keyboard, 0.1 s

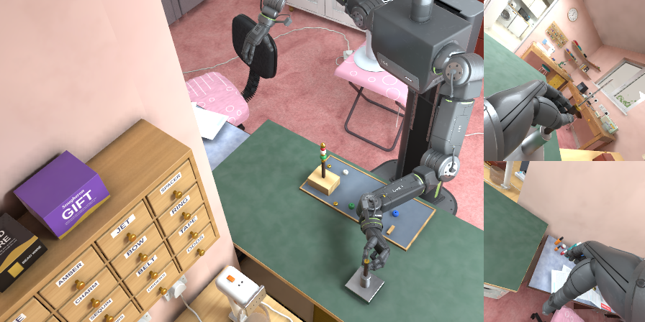R -90 1117 1450, 0 100 0, -84 0 -54, 81, tips 13 -10 103, 18 89 104, 3 90 105, -11 90 102, -24 88 86. L 178 1295 683, -63 2 -78, -78 -2 63, 4, tips 12 -31 105, 20 -47 106, 5 -48 105, -9 -36 47, -18 -35 43. Base. Camera 1433, -11 76 65, 99 14 0

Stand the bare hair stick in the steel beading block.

L> a1 f4 s1 x4
